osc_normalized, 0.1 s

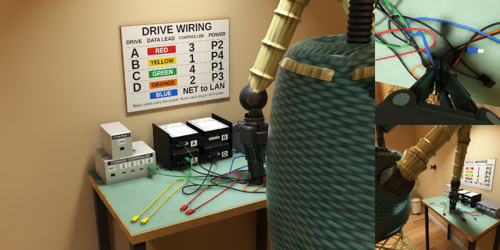R 533 -169 46, -9 1 -100, -13 -99 0, 3. Base. Camera -493 692 619, 82 -49 -30, -52 -85 -3

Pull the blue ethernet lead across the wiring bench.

[0.000, 0.000, 0.000, 0.000, 0.000, 0.000, 1.00, 0.000, 0.000, 0.000]
